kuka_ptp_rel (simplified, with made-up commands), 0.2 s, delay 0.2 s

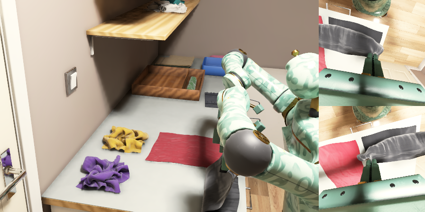R joints 135 31 -89 126 153 -107 130, 369 -89 178, 2 0 -100, 2 100 0, 2. L joints 139 30 -94 123 153 -103 122, 378 82 178, 1 -1 -100, 1 100 -1, 2. Torso joints 192. Base. Camera 427 983 740, 16 -91 -39, -98 -18 3

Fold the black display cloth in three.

R: PTP_REL {A1 -3.00, A2 -0.33, A3 0.03, A4 3.29, A5 -2.56, A6 2.15, A7 2.46}
R: GRIP(3.1)
L: PTP_REL {A1 -2.85, A2 -0.26, A3 0.28, A4 3.70, A5 -2.94, A6 1.94, A7 3.00}
L: GRIP(3.1)
